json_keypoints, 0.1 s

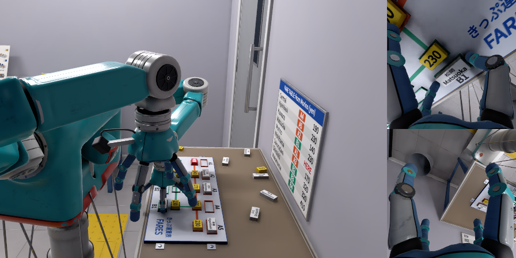R 368 -331 1118, 0 0 -100, 22 98 0, 126, tips 0 -73 123, 72 0 123, 0 72 123, -72 0 123. L 312 51 845, 1 0 -100, 13 -99 0, 64, tips 0 38 123, 91 0 113, 0 -39 123, -90 0 113. Base. Camera 480 -838 1435, -8 93 -35, 99 10 3
{"right": {"points": [367.3, -330.3, 1238.2, 351.5, -401.8, 1118.3, 383.7, -259.3, 1118.1], "thumb": [0.0, -72.6, 123.2], "index": [72.4, 0.0, 123.3], "middle": [0.0, 72.4, 123.3], "ring": [-72.4, 0.0, 123.3]}, "left": {"points": [311.8, 51.5, 965.0, 318.0, 9.7, 845.1, 306.9, 93.2, 845.0], "thumb": [0.0, 38.3, 123.3], "index": [90.5, 0.0, 112.7], "middle": [0.0, -39.4, 123.2], "ring": [-89.9, 0.0, 113.0]}, "base": [0.0, 0.0, 0.000]}

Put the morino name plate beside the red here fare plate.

{"right": {"index": [72.3, 0.0, 123.3]}, "left": {"points": [311.8, 51.5, 965.1, 318.2, 8.4, 845.2, 306.7, 94.5, 845.1], "thumb": [0.0, 39.9, 123.3], "index": [94.0, 0.0, 110.0], "middle": [0.0, -39.8, 123.2], "ring": [-94.9, 0.0, 109.0]}, "base": [-0.2, 0.0, 0.000]}
